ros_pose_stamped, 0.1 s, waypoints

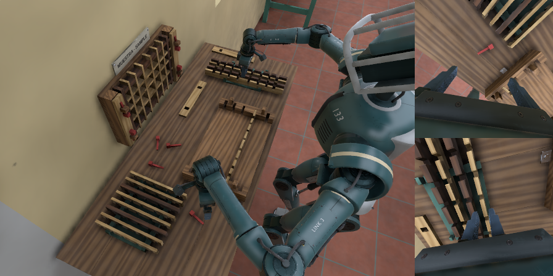R 510 -412 84, 0 1 -100, -1 100 1, 22. L 420 340 170, 0 0 -100, 48 -88 0, 110. Base. Camera 285 689 1039, 21 -55 -81, -93 -37 1
right_pose: {position: {x: 0.5096, y: -0.4123, z: 0.0840}, orientation: {x: 0.004, y: -1.000, z: -0.003, w: 0.002}}
right_gripper: {position: 0.0221}
left_pose: {position: {x: 0.4200, y: 0.3401, z: 0.1703}, orientation: {x: 0.969, y: 0.246, z: 0.000, w: 0.002}}
left_gripper: {position: 0.1100}
base: {forward: 0.0000, left: 0.0000, turn_left: 0.000}

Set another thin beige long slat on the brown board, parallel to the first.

right_pose: {position: {x: 0.5105, y: -0.4119, z: 0.0610}, orientation: {x: 0.006, y: -1.000, z: -0.002, w: 0.002}}
left_pose: {position: {x: 0.4190, y: 0.3397, z: 0.1708}, orientation: {x: 0.970, y: 0.243, z: 0.001, w: 0.001}}
base: {forward: 0.0003, left: -0.0003, turn_left: 0.000}
